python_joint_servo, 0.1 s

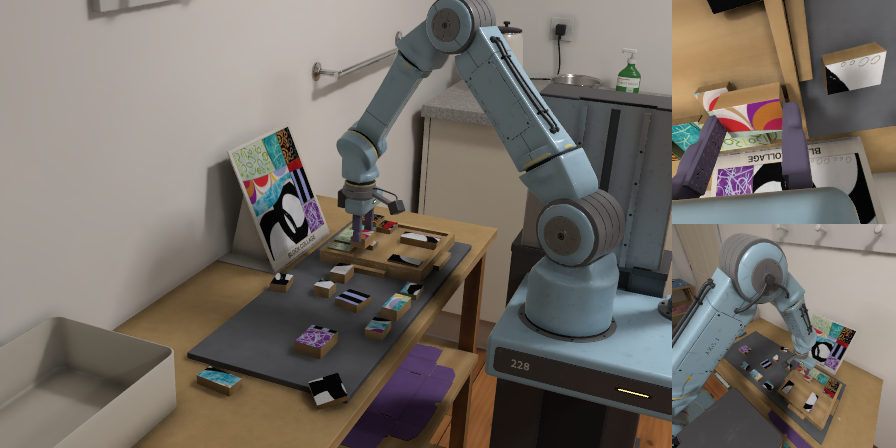R joints 110 37 5 112 -15 35 -19, -66 -455 84, 0 0 -100, 100 0 0, 49. Torso joints 545. Camera 1424 166 757, -85 -38 -37, -42 91 3
arm.servo_j([1.912, 0.652, 0.095, 1.963, -0.268, 0.618, -0.325])
arm.gripper.move(0.049)
torso.move(0.545)

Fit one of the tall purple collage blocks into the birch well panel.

arm.servo_j([1.906, 0.655, 0.091, 1.968, -0.269, 0.605, -0.318])
arm.gripper.move(0.040)
